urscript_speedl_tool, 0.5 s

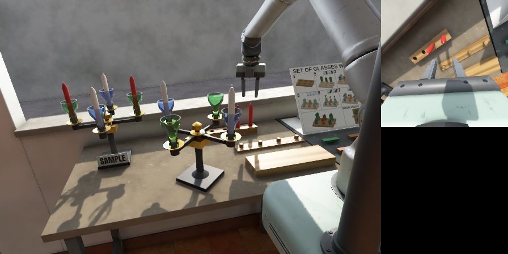R 226 292 976, -1 100 -1, 94 0 -33, 40. Base. Camera 488, -3 40 92, 100 7 0

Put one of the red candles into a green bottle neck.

speedl(in_tool([0.070, 0.003, 0.043, 0.00, 0.01, 0.00]), a=5)
rq_move(163)
set_base([0.000, 0.000, 0.000])
